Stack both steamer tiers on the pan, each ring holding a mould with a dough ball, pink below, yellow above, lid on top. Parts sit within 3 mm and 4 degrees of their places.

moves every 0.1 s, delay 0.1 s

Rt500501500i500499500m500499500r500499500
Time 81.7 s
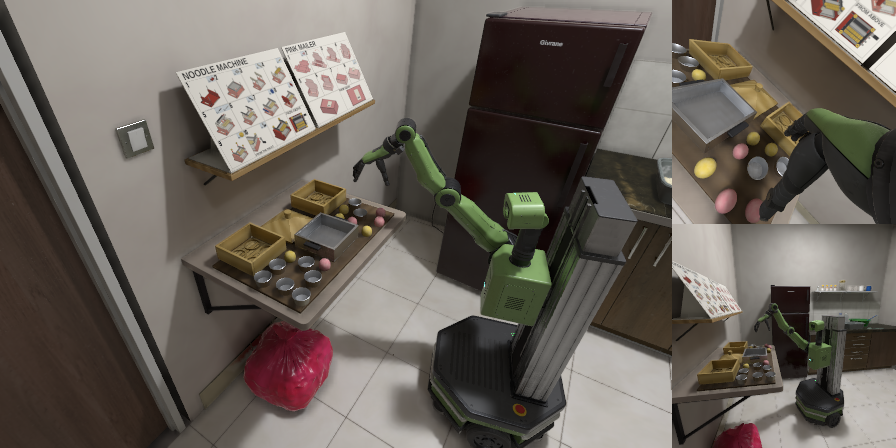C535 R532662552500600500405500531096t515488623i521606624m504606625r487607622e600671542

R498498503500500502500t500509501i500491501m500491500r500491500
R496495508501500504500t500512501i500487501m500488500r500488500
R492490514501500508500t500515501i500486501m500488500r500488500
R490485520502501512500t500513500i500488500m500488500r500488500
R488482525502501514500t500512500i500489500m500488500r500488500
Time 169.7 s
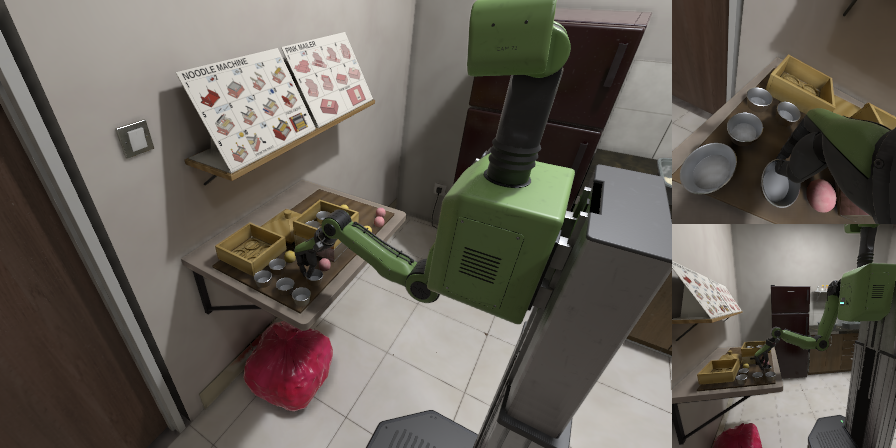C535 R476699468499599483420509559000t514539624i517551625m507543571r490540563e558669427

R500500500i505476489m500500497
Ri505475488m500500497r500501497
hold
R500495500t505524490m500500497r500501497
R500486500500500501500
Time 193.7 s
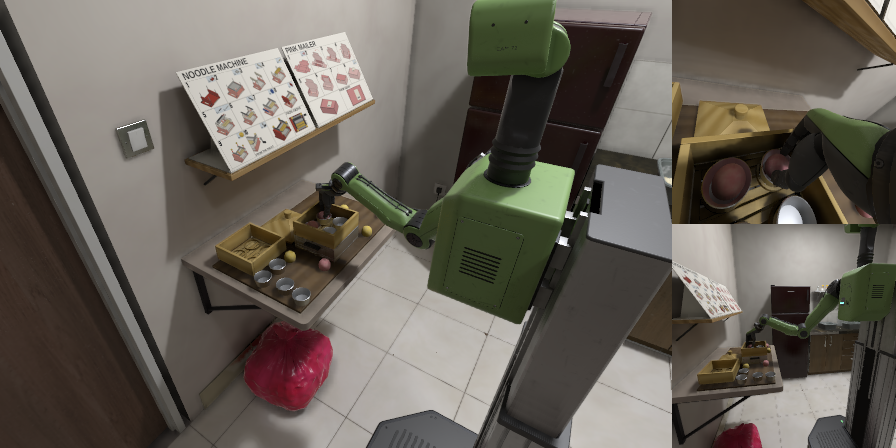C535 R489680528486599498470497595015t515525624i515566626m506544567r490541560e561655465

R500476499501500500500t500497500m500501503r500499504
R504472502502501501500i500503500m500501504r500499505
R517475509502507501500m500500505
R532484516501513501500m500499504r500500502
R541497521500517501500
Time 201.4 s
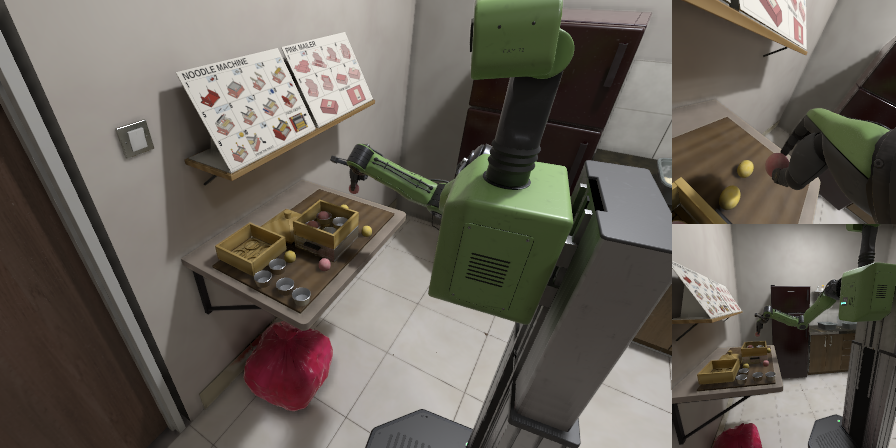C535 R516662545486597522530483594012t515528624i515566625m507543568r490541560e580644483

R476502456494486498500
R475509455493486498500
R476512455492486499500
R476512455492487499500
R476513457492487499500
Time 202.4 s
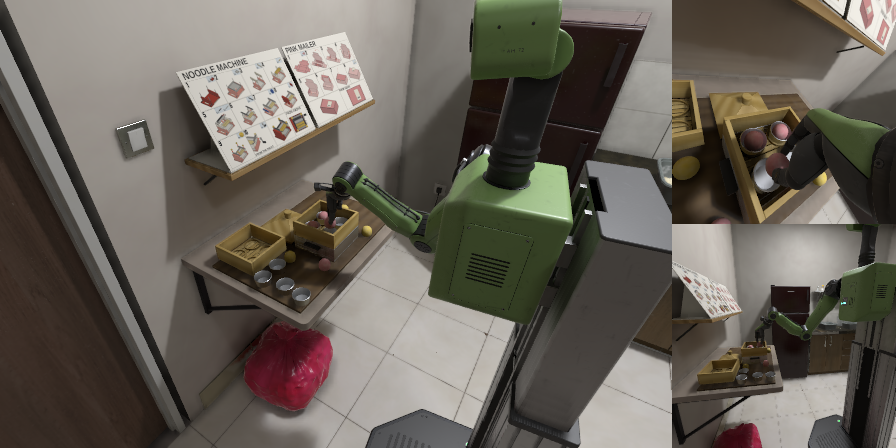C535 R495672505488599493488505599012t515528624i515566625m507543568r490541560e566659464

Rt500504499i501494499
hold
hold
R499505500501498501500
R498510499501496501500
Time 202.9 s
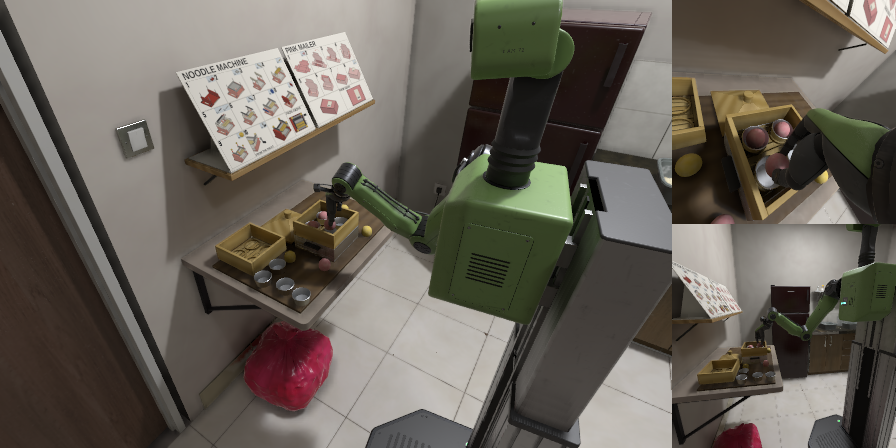C535 R494672504487599493488506599012t515527624i515565626m507543568r490541560e566660464

R499513499501497501500
R499513500501498501500
R500513500
R500511500500499500500
R500506500
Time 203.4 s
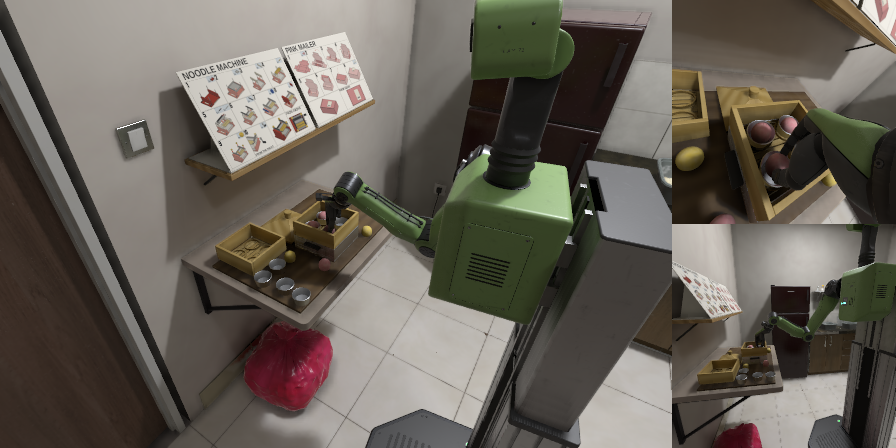C535 R494680504486599493483504598012t515527624i515565626m507543568r490541560e569661462

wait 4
Rt500503499i500498499
Rt500499500i500499500
R500498499t500498500i500502500
R500497499t500497500i500503500
R500492500t500496500i500504500
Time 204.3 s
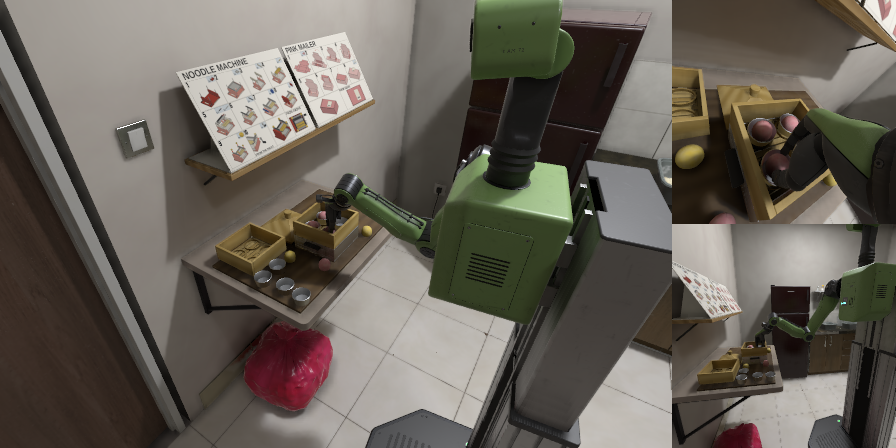C535 R494680504487599493483504598015t514526624i515567626m507543568r490541560e570662461

R500486500t500496500i500506500m500500502r500499502
R500479500501501500500i500504500m500500504r500499504
R500475499502499501500t501498500m500500505r500499505
R499476494504493500500r500500504
R498481488506488499500m500500503
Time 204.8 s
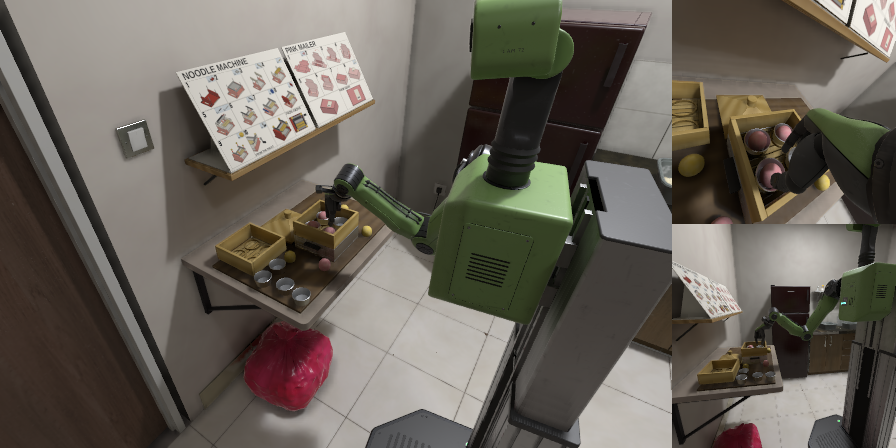C535 R494670504486599496481501598022t515521624i515573626m507543572r490540564e567660463

R497490485506485498500
R496498485505484497500r500500501
R496503484505484496500
R496504484505483495500
R496506483505483495500
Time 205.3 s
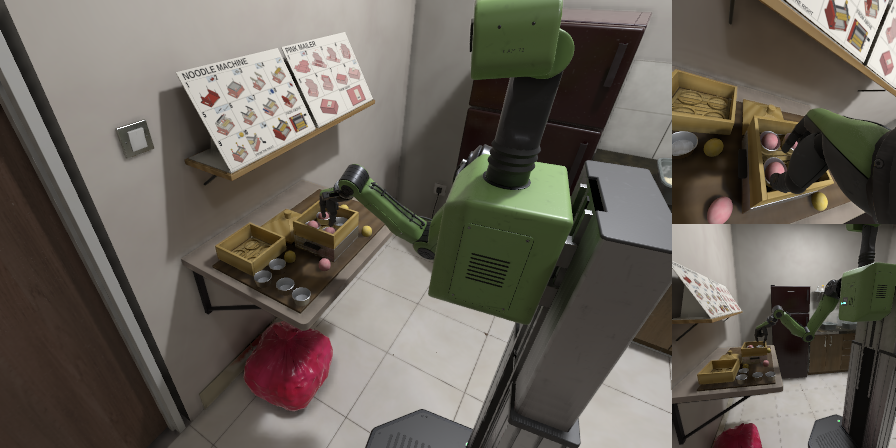C535 R493667496492600503454493588022t515521624i515573626m507543574r490540566e568662460

R496507483505484496500
R497509483504484496500
R497511483504484495500
R496515482504484495500
R496519482504484495500
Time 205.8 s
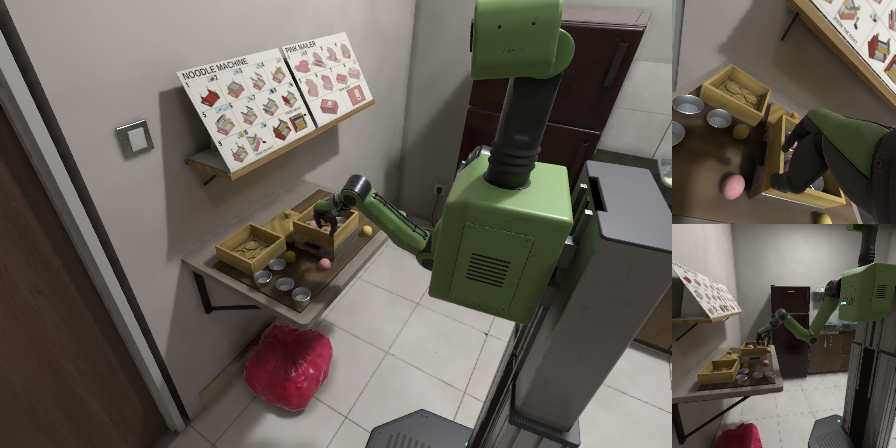C535 R491672488499599511428492569022t515521624i515573626m507543574r490540566e569666453

R496528483502485494500
R496534486501487493500
R497531491499492495500
R499524496498497497500
R500513498
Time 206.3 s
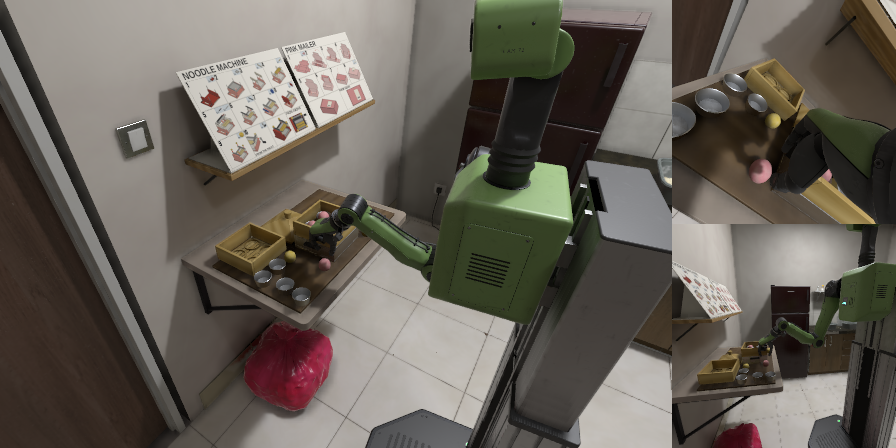C535 R490687481506599513414499552022t515521624i515573626m507543574r490540566e571670443

R500504499
R499500500500500500500
hold
R500500500
hold
hold
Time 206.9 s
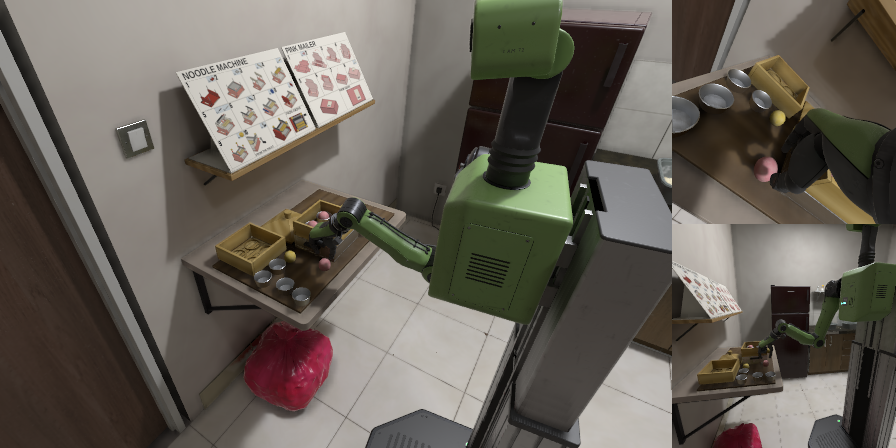C535 R490689481507599513414500551022t515521624i515573626m507543574r490540566e571670442

hold
R500508500t500498500i500502500
R500515500
R500517500499500500500
R500514500
R500508499
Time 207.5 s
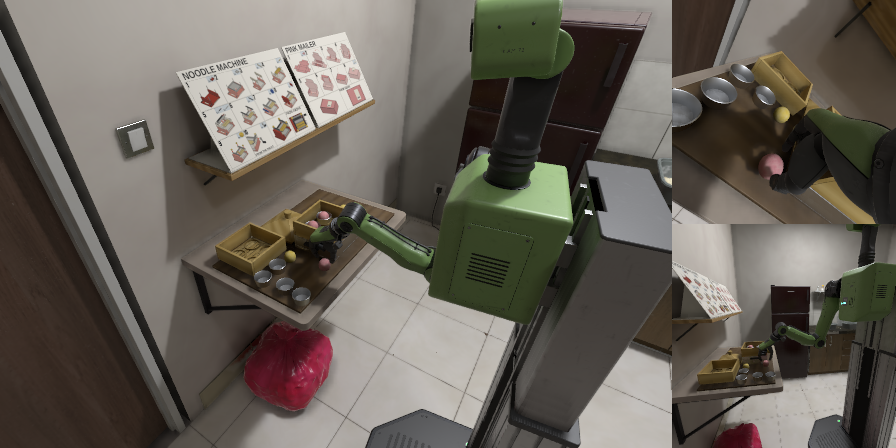C535 R490694481507599512414500551025t515519624i515575626m507543574r490540566e573671441

hold
R500500500
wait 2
Rt500505500i500494500
R500500500
Rt500505500i500494500
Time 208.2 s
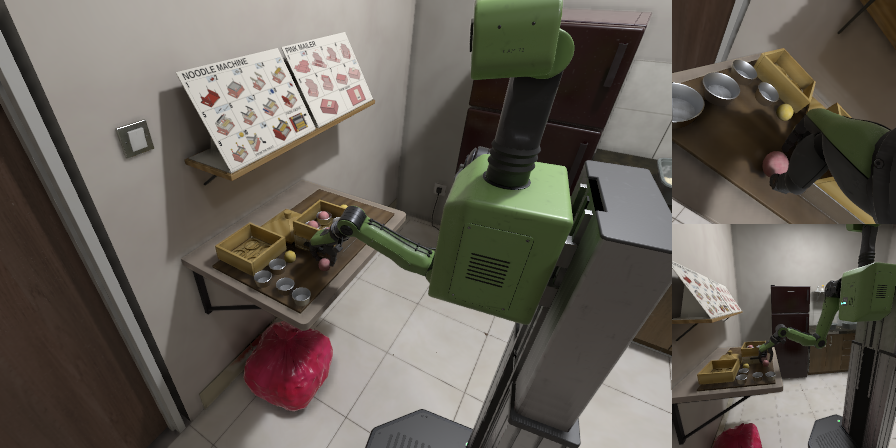C535 R490696481507599512414500551021t515521624i515572626m507543574r490540566e574671440

Rt500504500i500494500
Rt500504500i500494500
Rt500499500i500498500
Rt500504499i501495498m499500499r500500499
Ri501494498m500500497r500500497
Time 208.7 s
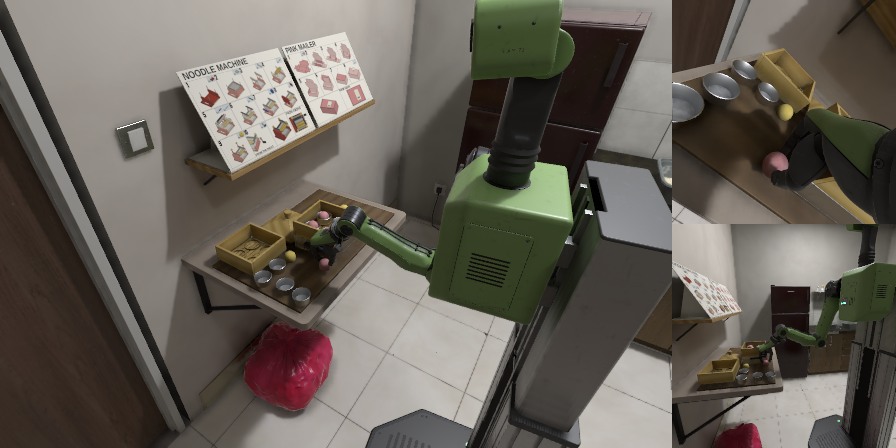C535 R490696481507599512414500551016t515524625i515567626m507543574r490540566e574671440

Rt500507499i500494499
Ri500495499m500500497r500500497
Rm500500497r500500497
Rm500500497
Rr500501498
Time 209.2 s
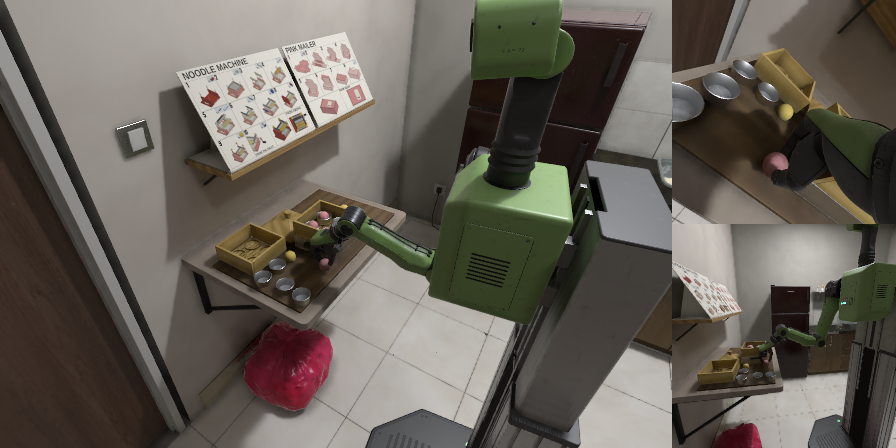C535 R490696481507599512414500551014t515526624i515565625m507543570r490540561e574671440

hold
hold
R500490500501500500500
R500478500502500501500
R500465499504499504500
R501455499505499506500
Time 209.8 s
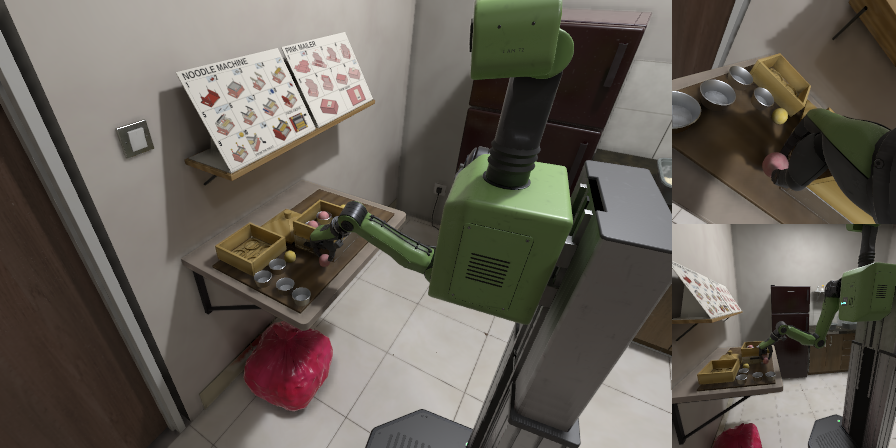C535 R490690481506599514414498551013t515526624i515565625m507543568r490541560e573671441

R502449500506500507500
R502449503506501507500
R502459513503506504500
R503471523500511501500
R505485529498514499500
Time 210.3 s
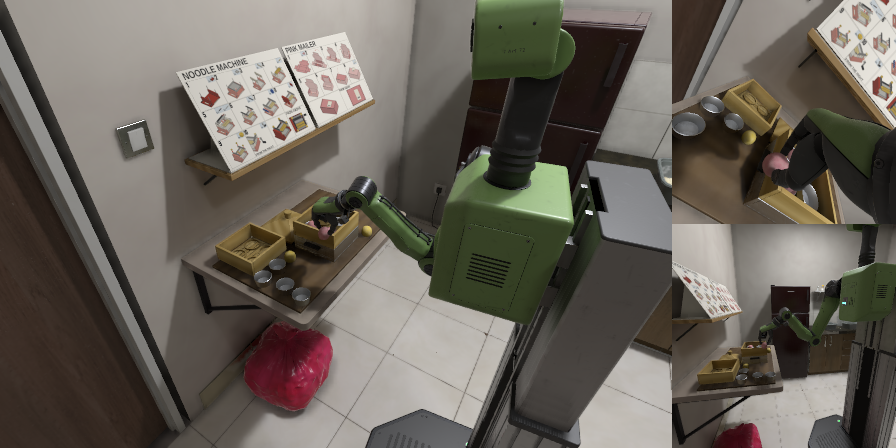C535 R491665485496597522418484555013t515526624i515565625m507543568r490541560e570668448

R507496532496516498500
R508500532495517497500
R509499532496517497500
R510500531496517498500
R511500530496518498500
